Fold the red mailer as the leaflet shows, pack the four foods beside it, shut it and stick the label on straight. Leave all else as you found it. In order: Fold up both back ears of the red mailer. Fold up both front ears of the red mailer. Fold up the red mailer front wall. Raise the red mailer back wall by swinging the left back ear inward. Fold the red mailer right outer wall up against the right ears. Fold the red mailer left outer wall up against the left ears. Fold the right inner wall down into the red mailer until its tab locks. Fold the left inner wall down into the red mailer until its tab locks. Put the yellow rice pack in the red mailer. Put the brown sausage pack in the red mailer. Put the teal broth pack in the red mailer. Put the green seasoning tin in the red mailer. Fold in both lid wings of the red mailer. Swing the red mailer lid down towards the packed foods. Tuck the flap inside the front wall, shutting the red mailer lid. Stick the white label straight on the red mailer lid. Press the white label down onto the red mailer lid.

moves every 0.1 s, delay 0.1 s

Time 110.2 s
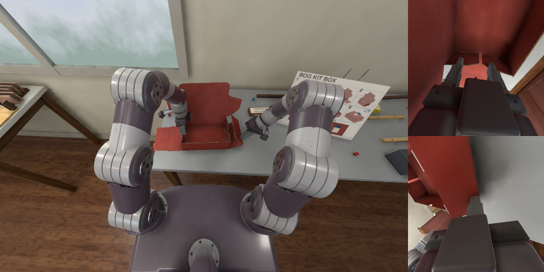C557 R551662353452588498588548503000e565559311 L473659365499600503503503400058e464554315 E500557

R479496499500500505540
R471498499500500501531
R467498499500500496518
R468497499500500493500
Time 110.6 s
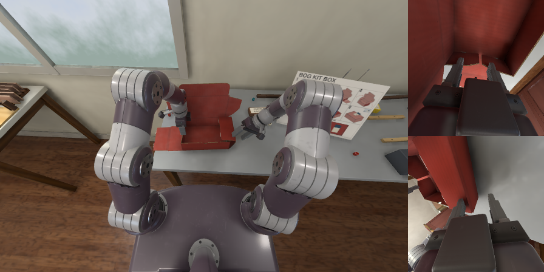C557 R542660353449586498586551503062e560557311 L473659366499600503503503400057e464554315 E500557

R471497498500500492494
R475496498500500492500
R483496499501500494500
R492497500
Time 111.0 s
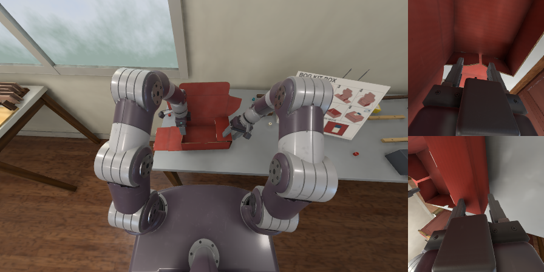C557 R532658352458591499591542503054e552553308 L474659365499600503503503400056e464554315 E500557

hold
hold
R498499499 L499511492
R498499496 L499511490 B502499501
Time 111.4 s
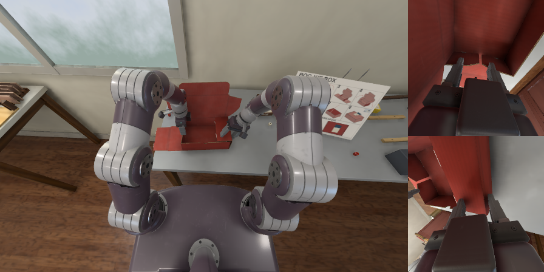C557 R531658352460592499591540503054e551553308 L473659365499600503503503400057e464554314 E500557

R498498493 L499511488 B505498503
R498498491500501501500 L498511485496501499500 B508496504
R498499489 L498511484 B510495505
R497499487500501500500 L498511482496501500500 B512495506
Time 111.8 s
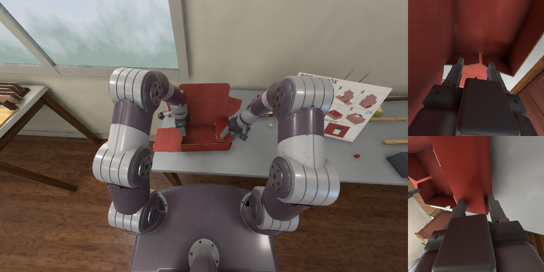C557 R531658349459591499591541502054e551552306 L473659363500600503502503400057e464552313 E500557

R497499486500501500500 L498511481496501500500 B513495506
R497499485500501500500 L497511481 B514494506
R497499485500501501500 L497511481496501500500 B514493507
R497499486500501501500 L498511481496502500500 B513494507
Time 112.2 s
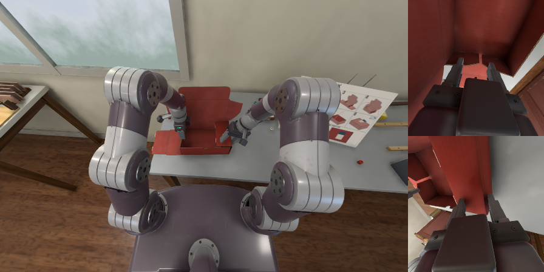C557 R530658343460591500591540501054e551550302 L473659358500600503501503400056e464550310 E500557

R497499488500501500500 L498511483 B512495506
R497499489500501500500 L497511484496501499500 B510495505
R497499491 L497511486 B508496504
R498499493500501501500 L498511488 B506497503
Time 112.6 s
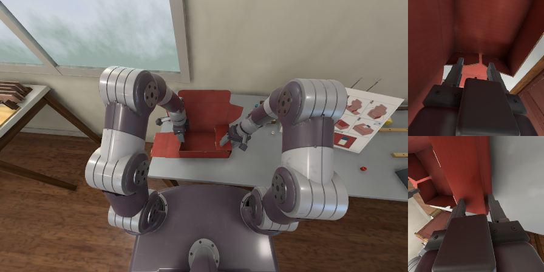C557 R529658338460591500591540499054e550549299 L473659353500600503499503400056e463549308 E500557

L498511490 B504499502
hold
hold
R498499500
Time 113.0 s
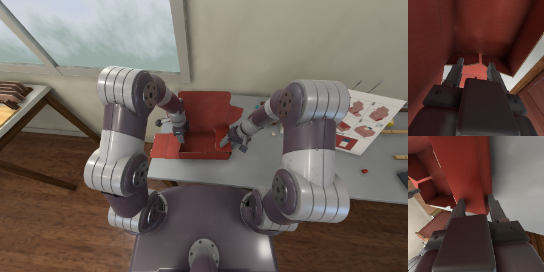C557 R529658337459591501591541499054e550548298 L473659353500600503499503400056e463548308 E500557

L498511494496500500500
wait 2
R501505500498499496500 L499500500500500500500
R503510499495498492500
R503512498494497492500
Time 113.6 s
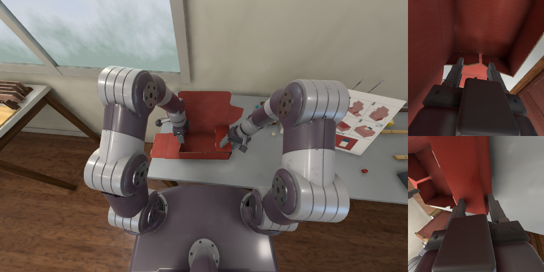C557 R529659337461592499592539499054e550548299 L473659353499600504499504400056e464548307 E500557

R501513497494497493500
R501514496493498494500
R501513496492498493493
R503513496491498491500
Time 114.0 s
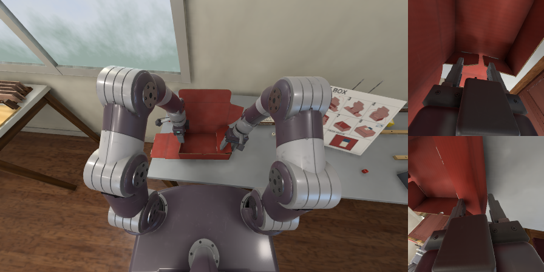C557 R531665336472595488596528499054e547552307 L473658353500600504499504400056e464548307 E500557

R504513496491498490490
R505512495490498489500
R506511496490498488491
R507512496491499486500
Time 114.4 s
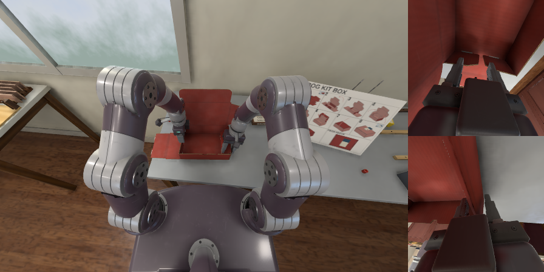C557 R532669335487596474599514499031e543557314 L473658353500600504499504400056e464548307 E500557

R509514496492500486490
R508511496493500492491
R506508496494499498490
R504507496495499500490
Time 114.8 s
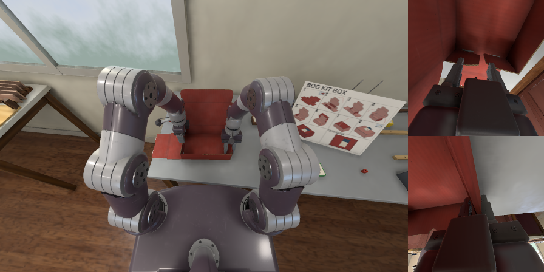C557 R534671336498594466600501499025e542560317 L473659353500600504499504400057e465548308 E500557

R502506496497499500490
R501505496498500498490
R500505496498500497491
R500505496498499496491
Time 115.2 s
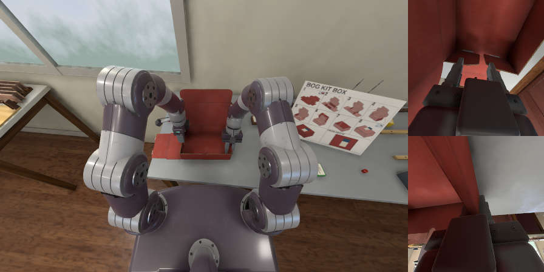C557 R534671335497593463600503499016e541561318 L473658353500600504499504400056e464548307 E500557

R499506496498499497494
R499509496496500498500
R498513496495500498500
R498514496
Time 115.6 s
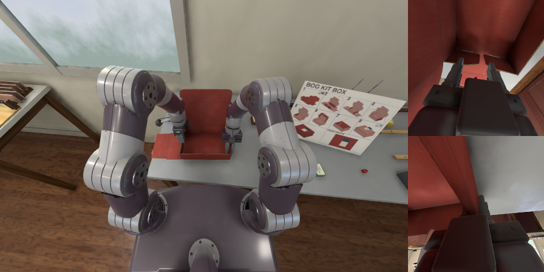C557 R534671335498592462600501499015e541562319 L473658353500600504499504400056e464548307 E500557

R498514496497500499500
L499502499
hold
hold
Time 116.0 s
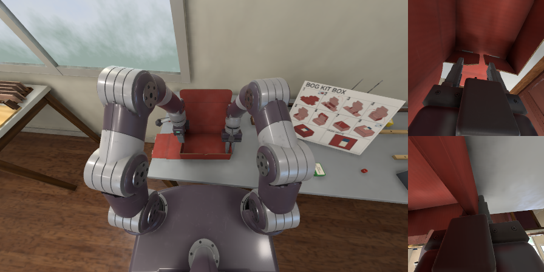C557 R535672336499591460600500499014e540563320 L473659353500600504499504400056e464548308 E500557

hold
hold
R497512497
hold
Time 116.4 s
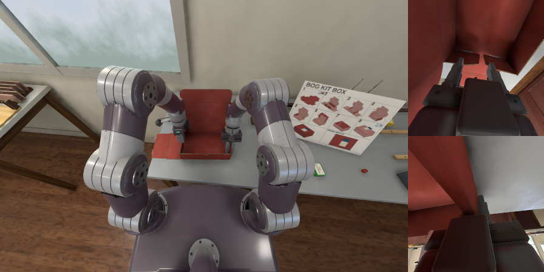C557 R535672335499591459600500499013e540563320 L473658353500600504499504400056e463548308 E500557

hold
hold
R496512497
R496513497498500500500
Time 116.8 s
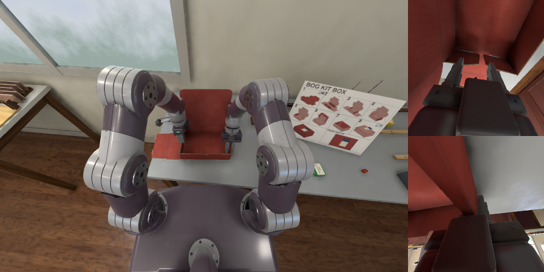C557 R535672335500591459600500499013e540563320 L473658353500600504499504400056e463548308 E500557

R496515497497500500500
R496518497496500500500
hold
hold
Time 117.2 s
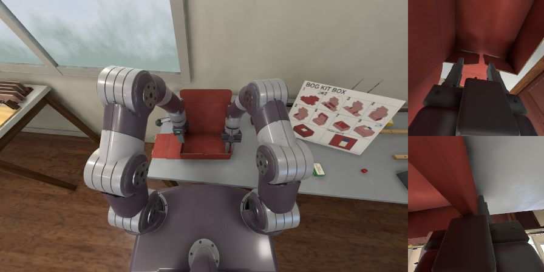C557 R535673336500591459600500499013e540564322 L473658354500600504499504400056e464548309 E500557

R497512497496500500500
R497509496497500500500
hold
R496508496497500500500
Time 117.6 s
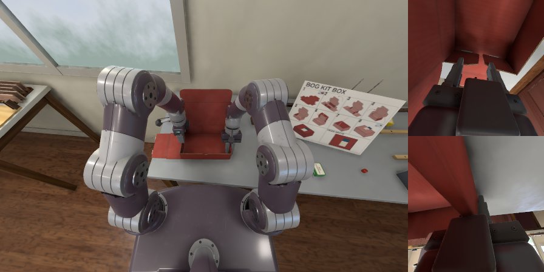C557 R535673336500592460600500499013e540563320 L473658353500600504499504400056e463548307 E500557

hold
hold
R496508496497500500494 L489485495500489499500
R496509496498500500494 L477470489500476499500
R496509496498500500494 L467473484500464499500
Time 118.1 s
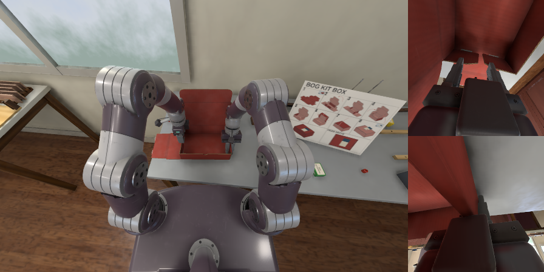C557 R534673335500592460600500499012e540563320 L470654351500600504510504401056e460544302 E500557

L460488482499456499460
R497510497 L454501482499452498460
L451508483499451498460
R498510497499500500500 L447519487499452499500
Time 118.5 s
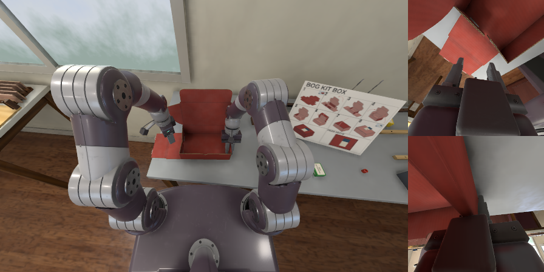C557 R534673336500592460600500499012e540564321 L453650344501600504567502425056e452541297 E500557

R498511497 L444528491499454500460
L442533492499454500477
L446530493500457500500
R499511496 L465519495500472501500
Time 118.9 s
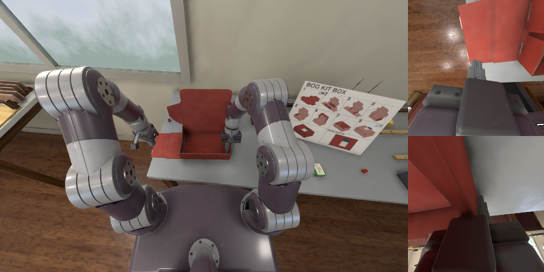C557 R534673336499592461600500499012e540563320 L430662340501600503599499483000e440547303 E500557

L486508498500489501500
R500511496 L498501500
hold
hold
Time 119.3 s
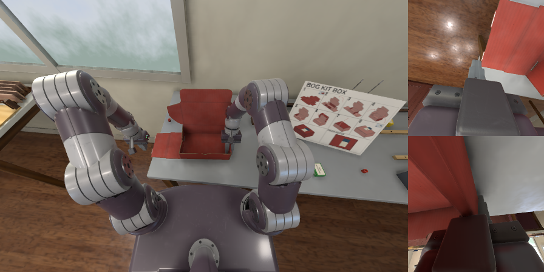C557 R534673336499592461600500499012e541563320 L424665339500600503600500500000e438548304 E500557

hold
hold
hold
L501500502
hold
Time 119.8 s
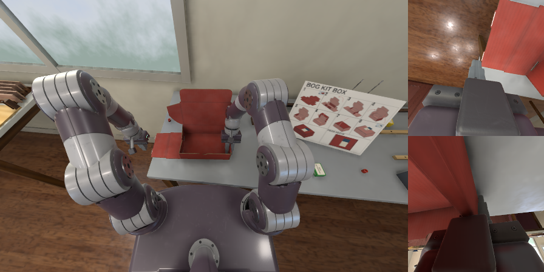C557 R534673336500592461600500499012e541563320 L424665339500600503600500500000e438548304 E500557

L501500501
hold
hold
L502518499498501500500
L503535498497502500500
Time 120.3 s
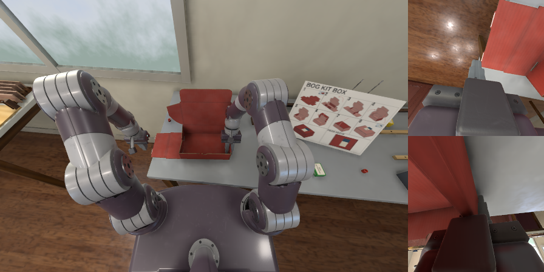C557 R534673336500592461600500499012e541563320 L424665339500600503600500500000e438549304 E500557

L503533499497502500500
L503521500
L505509500
L507503500
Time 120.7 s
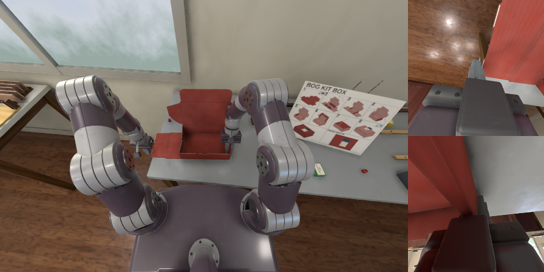C557 R534673336500592461600500499012e541563320 L426678339500600499600500498000e436557312 E500557

L508500500
L507499500
L508494500500500498500
L508488500500500496500
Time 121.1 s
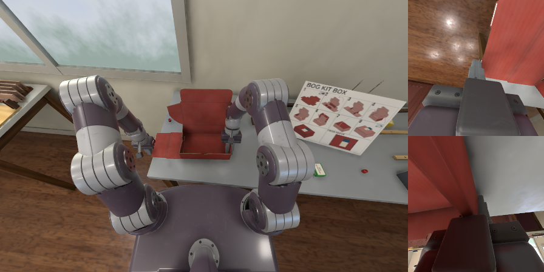C557 R535673336499592461600500499012e541563320 L427678339500600500600500498000e437557313 E500557

L509481499500500493500
L512477499499501489500
L517474499499501485500
L523474499499500482500
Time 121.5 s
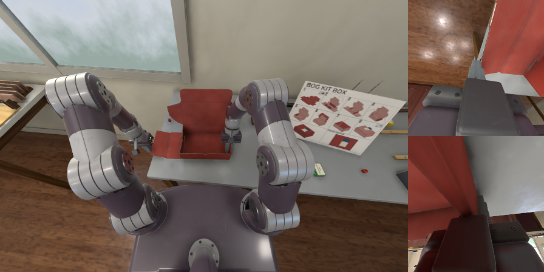C557 R535674336500592461600500499012e541563320 L430668339513599500599487497000e437551307 E500557

L530478499499500481500
L535485499499500481500
L535493499500500484500
L533501499500500486500
